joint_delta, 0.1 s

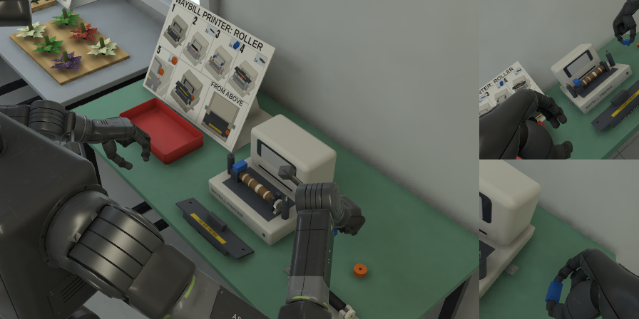R joints 22 41 -23 102 28 -71 44, 503 -305 85, 2 14 -99, 97 -25 -1, 14, tips 15 27 124, 18 68 125, 7 45 63, -10 43 56, -22 42 51. L joints 20 59 -45 134 24 -46 44, 383 139 152, 25 -24 -94, -83 44 -34, 27, tips 15 -26 124, 24 -67 125, 7 -68 126, -10 -40 66, -21 -39 59. Torso joints 364. Base. Camera -304 -647 1052, 61 44 -66, 58 -81 -1

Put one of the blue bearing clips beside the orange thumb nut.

R477503504453501563478487t504531488i503469487m500500500r500499500l500500500 L500500500500500500500499t500500500i500501500m500500500r500500500l500500500 B500500500
